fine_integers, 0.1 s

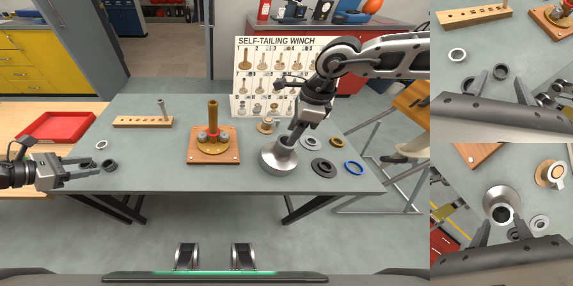R 418 -233 156, 0 0 -100, 94 -34 0, 49. L 364 411 59, 57 -48 -67, -65 -76 0, 58. Base. Head 0 50. Camera 116 0 469, 64 0 -77, 0 -100 0
41789,-23326,15577,-25732,-17996,-45,4929,36380,41068,5851,24797,-9110,11025,5753,0,0,0,9,8736

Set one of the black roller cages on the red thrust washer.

41823,-23325,15557,-25729,-17994,-38,4929,37681,39769,4351,24804,-9108,11025,5779,-4,4,3,3,8731
